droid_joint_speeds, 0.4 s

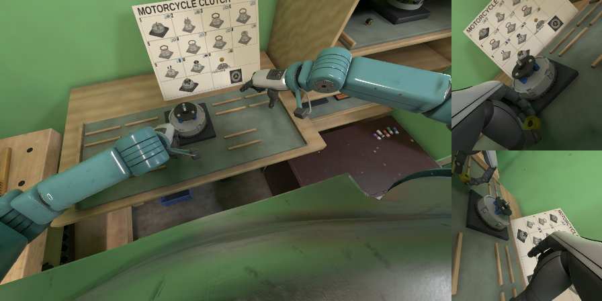R joints 45 69 -54 124 49 -41 11, 469 -232 125, 32 0 -95, 67 70 23, 64, tips 15 -7 124, 15 100 125, 7 44 74. L joints 49 26 -73 126 15 -101 75, 391 58 67, 0 0 -100, -100 5 0, 22, tips 15 -29 124, 24 -65 126, 6 -66 125. Torso joints 355. Base. Camera 113 -19 531, 44 -14 -89, -29 -96 0

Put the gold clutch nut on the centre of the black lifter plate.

[0.00, 0.00, 0.00, 0.00, 0.00, 0.00, 0.00, 0.34, 0.000, 0.000, 0.000, 0.000, 0.000, 0.000, 0.000, 0.000, 0.000, 0.22, -0.44, 0.12, -0.40, 0.05, -0.52, 0.40, 0.93, 0.000, 0.000, 0.000, 0.000, 0.000, 0.000, 0.000, 0.000, 0.000, -0.001, 0.000, 0.000, 0.000]
